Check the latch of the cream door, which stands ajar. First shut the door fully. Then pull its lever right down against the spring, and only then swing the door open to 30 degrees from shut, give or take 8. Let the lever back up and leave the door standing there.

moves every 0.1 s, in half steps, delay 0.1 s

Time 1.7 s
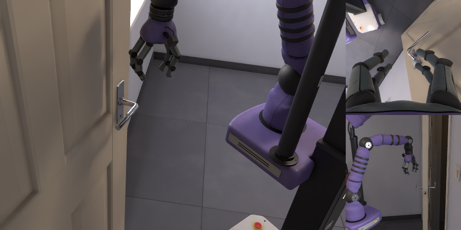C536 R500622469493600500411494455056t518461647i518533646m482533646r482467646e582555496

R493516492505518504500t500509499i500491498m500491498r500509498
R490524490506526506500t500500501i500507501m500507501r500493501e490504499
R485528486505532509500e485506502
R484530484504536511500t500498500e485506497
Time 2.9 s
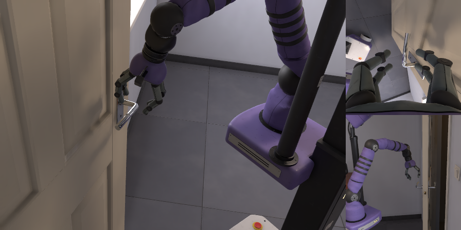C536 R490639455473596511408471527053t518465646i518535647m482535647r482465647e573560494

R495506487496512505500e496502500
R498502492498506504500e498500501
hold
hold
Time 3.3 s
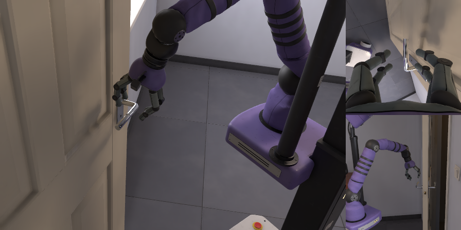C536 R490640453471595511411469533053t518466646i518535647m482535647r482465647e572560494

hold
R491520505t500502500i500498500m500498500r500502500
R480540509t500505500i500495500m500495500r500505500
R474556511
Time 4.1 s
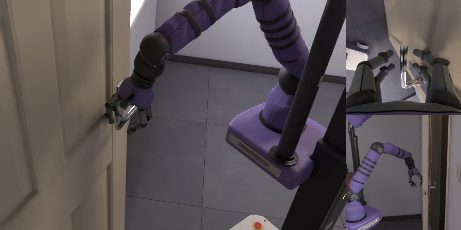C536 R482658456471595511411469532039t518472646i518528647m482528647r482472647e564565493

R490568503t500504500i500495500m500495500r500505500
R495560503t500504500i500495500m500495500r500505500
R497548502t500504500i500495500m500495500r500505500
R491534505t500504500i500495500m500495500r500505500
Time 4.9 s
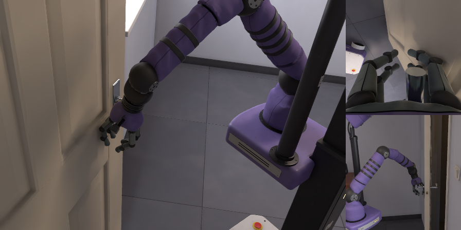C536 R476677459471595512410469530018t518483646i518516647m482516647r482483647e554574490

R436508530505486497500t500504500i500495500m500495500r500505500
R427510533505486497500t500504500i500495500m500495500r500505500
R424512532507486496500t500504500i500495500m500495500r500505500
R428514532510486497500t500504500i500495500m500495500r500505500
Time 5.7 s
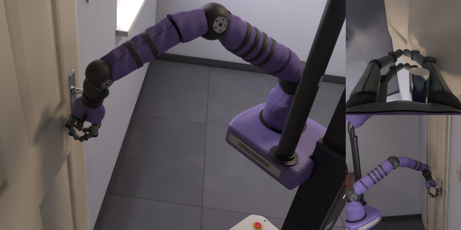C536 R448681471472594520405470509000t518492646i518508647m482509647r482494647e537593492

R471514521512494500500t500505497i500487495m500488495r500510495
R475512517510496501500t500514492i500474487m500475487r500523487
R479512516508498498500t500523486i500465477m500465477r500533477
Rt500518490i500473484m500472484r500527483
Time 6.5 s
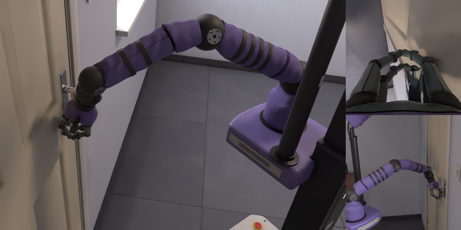C536 R443684475468591527406466502000t518492646i518504646m482507646r482494646e534600489

R494500501495500491500
R496494493489500493500m500497499r500503499
R496486486484502493500
R497480483480502493500r500503499
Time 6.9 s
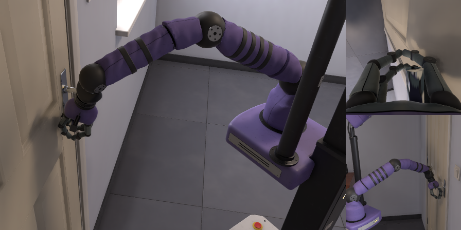C536 R443682473468592521406467504000t518491645i518505645m482507645r482494646e535599491

R497476483476500495500m500497499
R497476483477500497500
R497476488480500498500
R498478489482500497500t500502500
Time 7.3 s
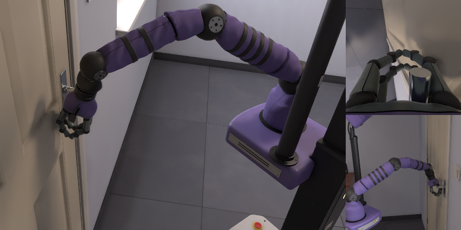C536 R443678469468594508406467509000t518491645i518505645m482507646r482494646e535596495

R498484492486500496500
R498488497492500498500i500497499
Rt500502499
R498500501501500497500
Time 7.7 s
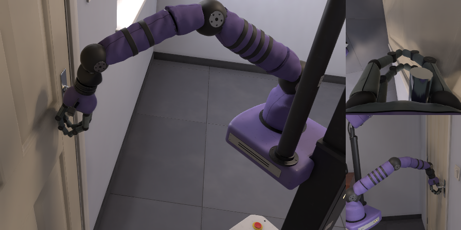C536 R442675467468595500406468511000t518492646i518505645m482507646r482494646e536594499

R500512507508500498500
R502520511514500496500t500499501i500501501m500502501r500498501
R502528515520500495500t500501501m500500501r500499501
R500534521525500495500t500502501i500500501m500499501r500500501
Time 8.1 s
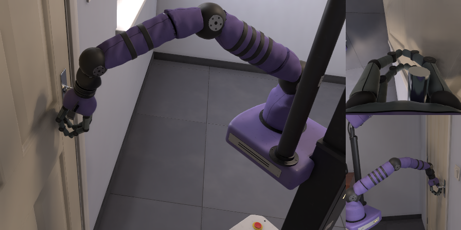C536 R443677469469595508405469509000t518491646i518506646m482508646r482493646e535595497

R501534525526500497500t500504500m500497500
R502532527526500497500t500505498i500492497m500494497r500507497
R504530530525500495500t500515492i500477487m500479488r500522488
R502526531523500496500t500517490i500473484m500476485r500526485
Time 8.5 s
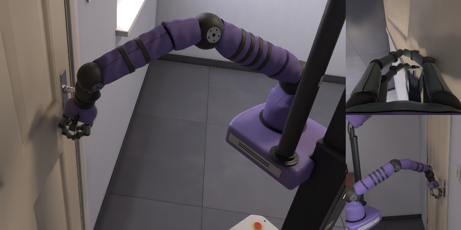C536 R443684475471592528405469502000t518494646i518505646m482506646r482495646e534601489

R502524531520500495500t500510495i500484492m500486493r500515492
R502520527516500495500t500502499i500495498m500497499r500504498
R500516523512500497500t500500499i500496498m500498499r500502498
R499518522510500497500i500497499m500498499r500502499
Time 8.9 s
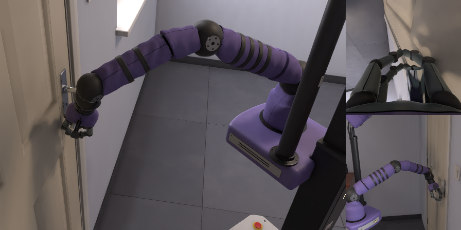C536 R444686480472587540405470498000t518493646i518505646m482507646r482494646e534604486

Ri500497498
R499518514
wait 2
R509518511498502497500
R521518509496506498500
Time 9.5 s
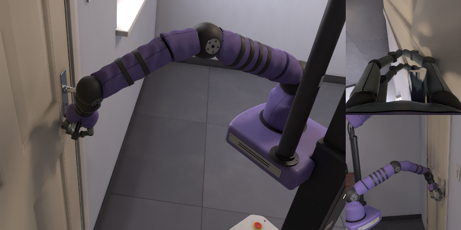C536 R444686480472586542404471497000t518492646i518505646m482507646r482494646e534604485

R540516502495508499500
R557514495495510499500
R571512487494512501500e528448505
R580510479492514502500
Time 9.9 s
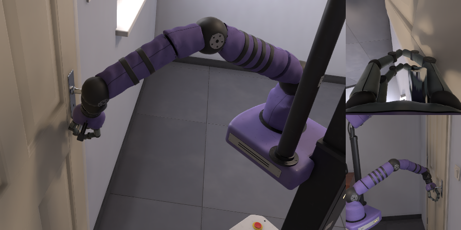C536 R454686478476587543404472504000t518492646i518505646m482507646r482494646e538596484

R592510475494514501500
R597510472497516502500
R598510469498518501500
R595508468500518500500r500504498
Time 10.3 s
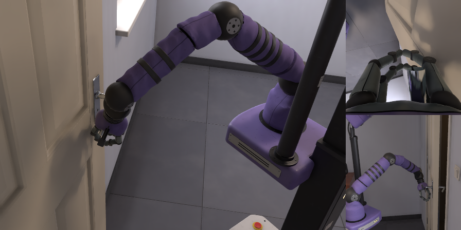C536 R470686473479589542405471514000t518492646i518505646m482507646r482494646e545588482

R593508465500516500500
R593510460500516500500
R593508458500518500500
R591508454500518500500
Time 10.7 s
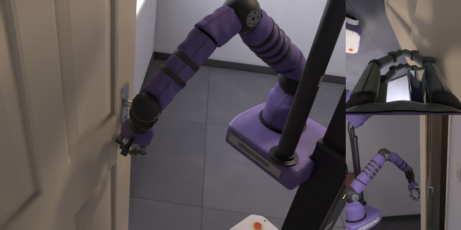C536 R493686463485589544408471527000t518492646i518505646m482507646r482494646e555579476

R588508452502516499500
R587508450501516497500
R578508451502516499500i500496499
R571508455502514499500
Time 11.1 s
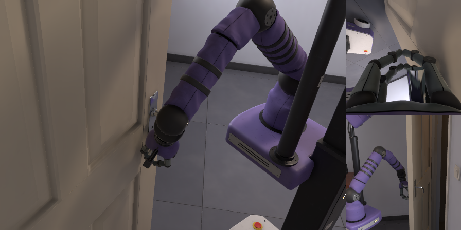C536 R510686454490589545412471537000t518492646i518505646m482507646r482494646e560577471

R556508461502512499500
R543508471502510499500
R530508480502508499500
R520508486
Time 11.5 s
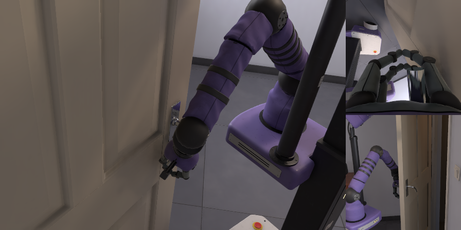C536 R522686445493589546416471545000t518492646i518505646m482507646r482494646e565577466

R506504487496502500500
R494498485491502505500
R486490483487502510500
R483484478484500512500
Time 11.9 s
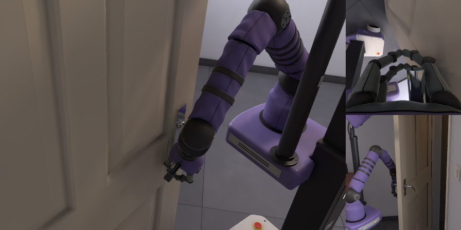C536 R523685441491591541418470548000t518492646i518505646m482507646r482494646e567575467

R483478475480500514500
R483474475478500515500
R485472478482500513500
R488474484485500511500
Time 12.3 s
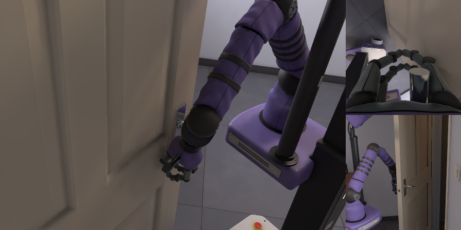C536 R520681436482594528421469553000t518492646i518505646m482507646r482494646e571570470

R491482489489500509500
R496486493492500507500
R498492497495500503500
hold
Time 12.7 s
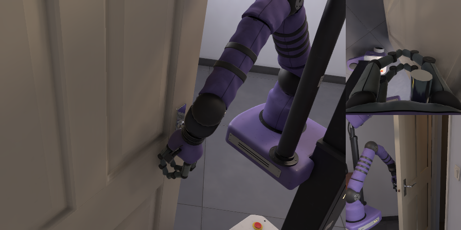C536 R518676433475595519423469556000t518492646i518505646m482507646r482494646e574567474

hold
hold
R501488497499500498500t500499499i500500499m500500499r500500499
R500470493497500495500t500486501i500515501m500514501r500486501
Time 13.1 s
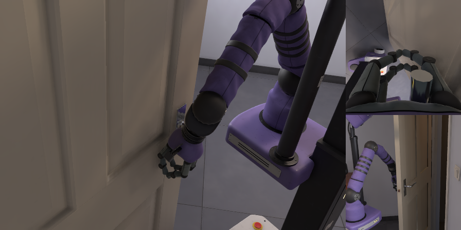C536 R518676433475595518423469556000t518492646i518505646m482507646r482494646e574566474

R501454486496500493500t500477501i500531501m500529501r500470501
R501442478494500490500t500470501i500534501m500532501r500467501
R502428467492500486500t500480500m500522500r500477500
R501420458489500485500i500511499
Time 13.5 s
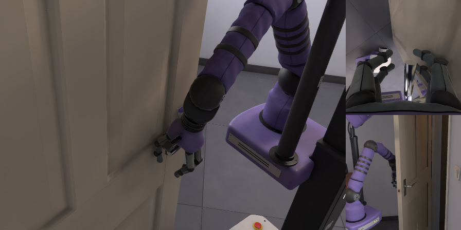C536 R518664429481597514421477557052t518465647i518533648m482534647r482466647e575564477

R501424446489500485500
R499430438489500485500r500499500
R498438429489500485500
R499444427489500485500t500501500
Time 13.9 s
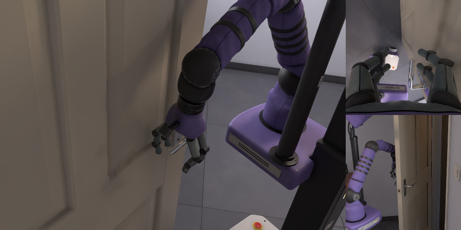C536 R518648416492600505420490559064t518460647i518540647m482540647r482460647e573565477

R501458430492500486500i500499500m500499500r500501500
R500470440494500490500
R501480453494500494500
R501488469495500496500
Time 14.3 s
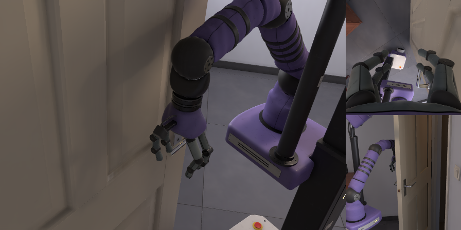C536 R519639401501600500419501559063t518461647i518539647m482539647r482461647e567573470

R500496484
R500500496
hold
hold
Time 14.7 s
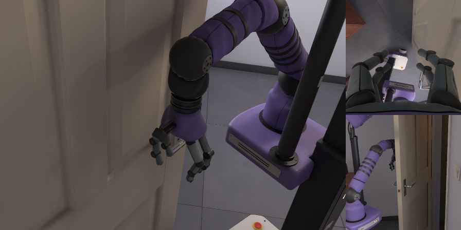C536 R519638398503600498419503559062t518461647i518539647m482539647r482461647e566576467

hold
hold
hold
hold
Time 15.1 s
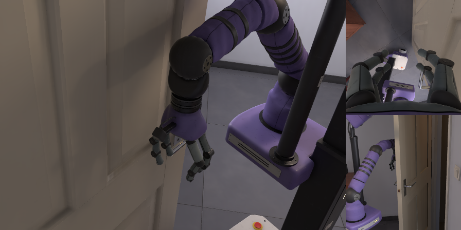C536 R519638399503600498419503559062t518461647i518539647m482539647r482461647e566576467

hold
hold
hold
hold
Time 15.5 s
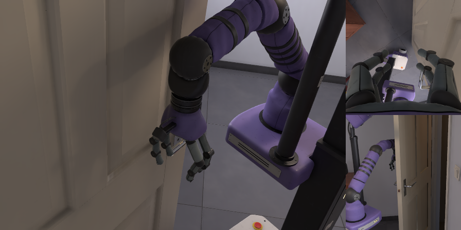C536 R519638399502600498419503559062t518461647i518539647m482539647r482461647e566576467

done
